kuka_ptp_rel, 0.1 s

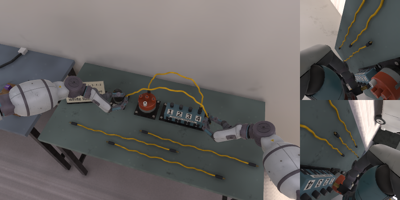R joints 79 63 -89 86 -28 51 -6, 724 -281 193, 72 60 -34, -69 66 -29, 6, tips 21 45 153, 33 74 154, 8 70 155. L joints 82 56 -93 91 -29 40 -5, 731 166 195, 72 -63 -29, 69 64 34, 7, tips 20 -43 154, 33 -70 155, 8 -70 155. Torso joints 551. Camera 143 -172 1149, 53 17 -83, 29 -96 -2

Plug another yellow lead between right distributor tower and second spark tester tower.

R: PTP_REL {A1 -2.49, A2 -0.77, A3 2.11, A4 0.13, A5 3.41, A6 -2.20, A7 -2.20}
R: GRIP(0.0)
L: PTP_REL {A1 -3.11, A2 -0.61, A3 2.86, A4 0.51, A5 3.03, A6 -2.88, A7 -2.28}
L: GRIP(0.0)
